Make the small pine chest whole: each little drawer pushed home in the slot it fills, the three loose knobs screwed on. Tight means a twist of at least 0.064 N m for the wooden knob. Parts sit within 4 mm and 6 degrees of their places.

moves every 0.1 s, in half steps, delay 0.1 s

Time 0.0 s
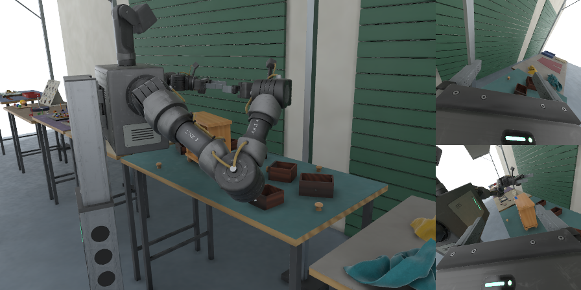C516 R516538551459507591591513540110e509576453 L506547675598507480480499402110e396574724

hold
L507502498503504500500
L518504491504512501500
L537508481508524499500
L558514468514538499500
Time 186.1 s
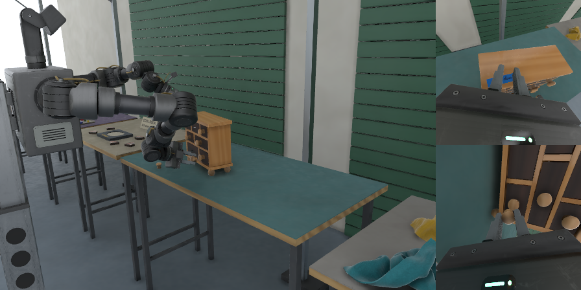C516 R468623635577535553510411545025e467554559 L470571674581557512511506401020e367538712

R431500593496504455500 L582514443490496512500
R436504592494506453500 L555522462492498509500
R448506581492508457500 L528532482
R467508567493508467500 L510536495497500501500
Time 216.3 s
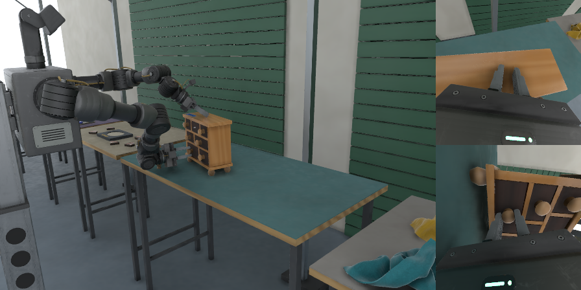C516 R463624668589499546489403520025e438569595 L486580663577563510513500401020e383540695

R505502503601500553500
R505502503600500552500
R505502503600500552500
R505502503600498552500
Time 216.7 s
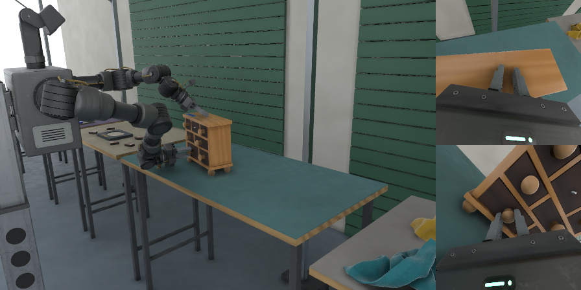C516 R463624668589500546524415453025e439568594 L486580663577563510513500401020e383540695

R506502502600498552500
R505502503600500552500
R505502503600500552500
R506502502600498552500e493514500
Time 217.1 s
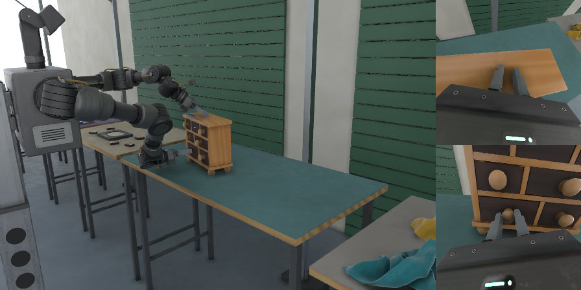C516 R463624668589500546545477413025e439569594 L486580664577563510513500401020e383540695

R506500502600498552500
R505500503600500552500
R505500503600500552500
R506502502600500552500e493514500
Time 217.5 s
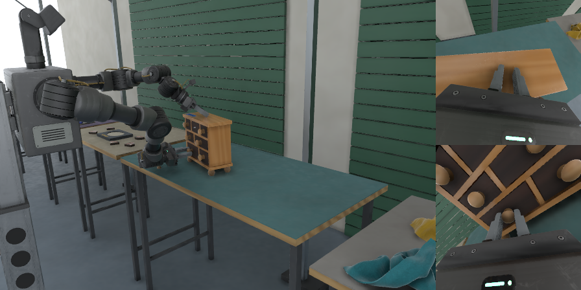C516 R463624668589500546539553424025e438572594 L486580664577563510513500401020e383540695

R506502502600498552500e498506499
R506502502600500552500e500502500
R506502502600500552500e500500500
R506502502593500548500e500500500
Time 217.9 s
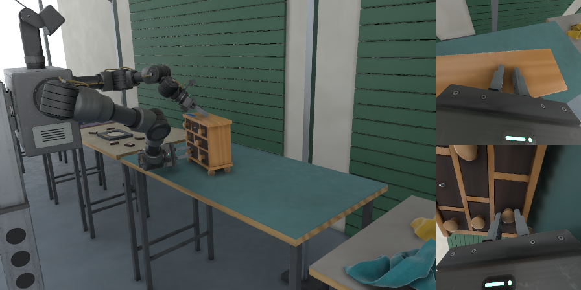C516 R463624668589500546510597480025e437574594 L486580664577563510513500401020e383540695

R506502502562500530500
R506502502526500512500
hold
hold
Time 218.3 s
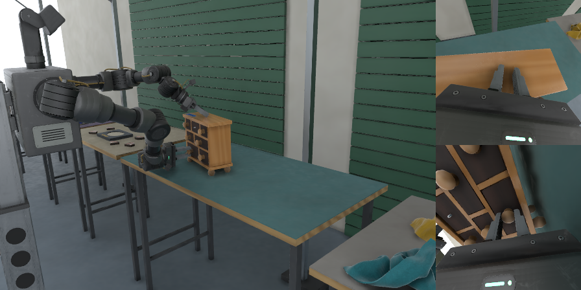C516 R463624668589500546492598516025e436574594 L486580664577563510513500401020e383540695

R506502502490500494510
R506502502474500485500
R506502502444500469500
R502502501417500456500
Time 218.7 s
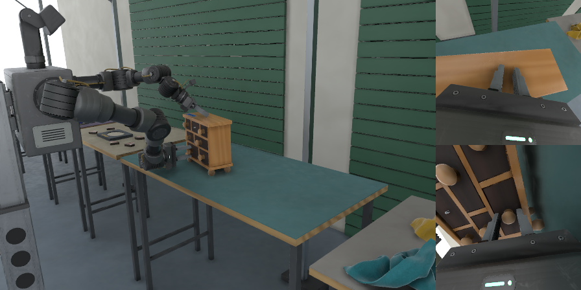C516 R464624668589500546498600504035e437574594 L486580664577563510513500401020e383540695

R500500500402500449500
R500500500399500450500
R502502501402500449500
R502502501402500449500
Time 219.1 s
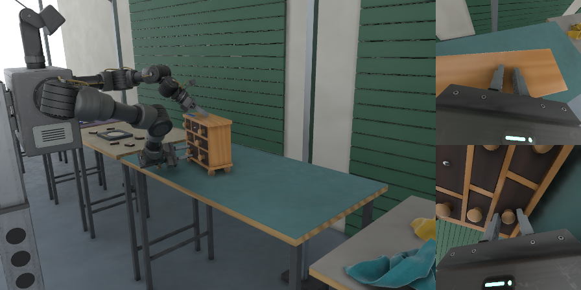C516 R464624668589500546531575442035e439570594 L486580664577563510513500401020e383540695

R502502501402500449500
R502502501399502450500
R502502501399502447500
R502502501399500447500
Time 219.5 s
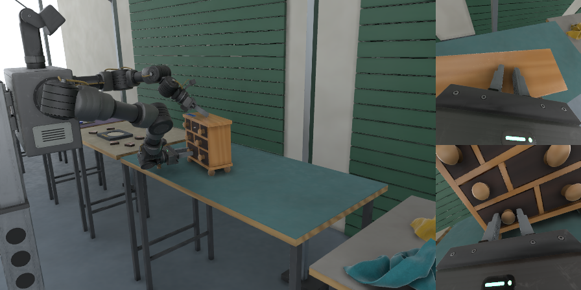C516 R463624668589499546546496411035e439568594 L486580664577563510513500401020e383540695

R502502501401500451500
R502502501401500451500
R500502500400500448500
R500502500400500448500
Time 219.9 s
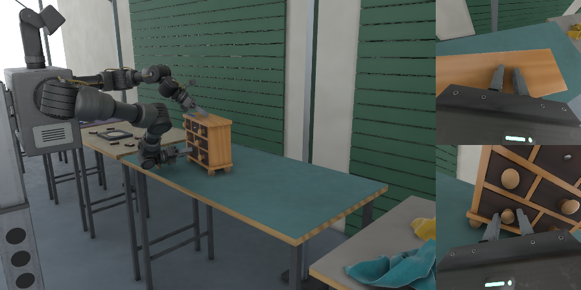C516 R463624668588500547535433434035e439568595 L486580664577563510513500401020e383540695

R502502501400502448500
R502502501409502453465
R502502501450500475500
R502502501502500501500
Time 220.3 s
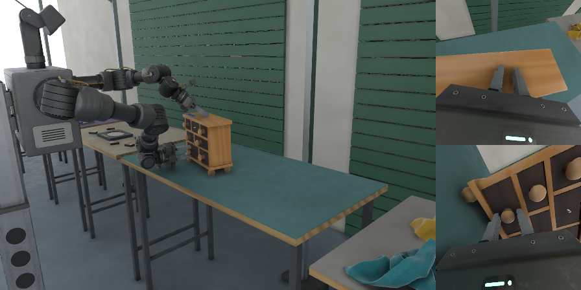C516 R463624668589500546504401491035e436570597 L486580664577563510513500401020e383540695

R503502499550500525500
R504500500582500543500
R504500500598500551500
R503500502601500553500
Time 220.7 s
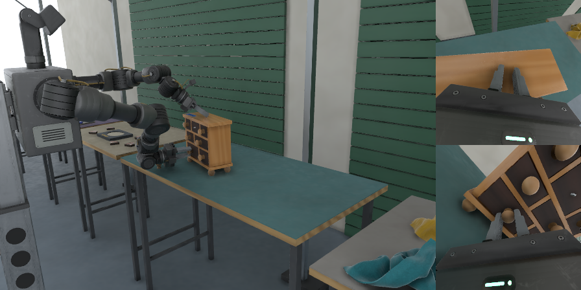C516 R463624667589500546523413456025e437569596 L486580664577563510513500401020e383540695

R503502502601500553500
R503502502600500552500
R503502502598500551500
R503500502600498552500
